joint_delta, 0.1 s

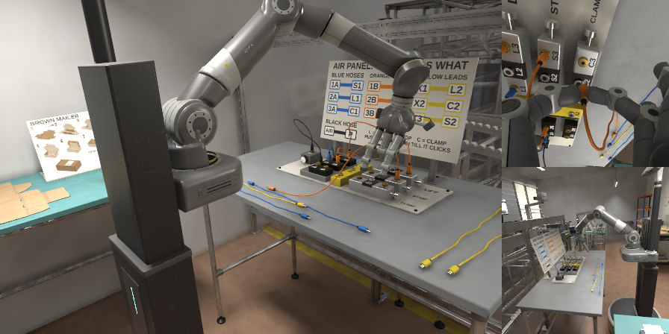R joints 2 47 -36 84 -120 -80 -33, 619 -222 139, -2 19 -98, -99 -12 0, 6, tips 0 -17 159, 30 95 176, 0 12 161, -30 95 176. Torso joints 810. Base. Camera -375 -801 521, 58 75 -32, 77 -63 -8

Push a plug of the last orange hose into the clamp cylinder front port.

R507519503513527532530494t500519487i500500500m500470477r500500500 B500500500
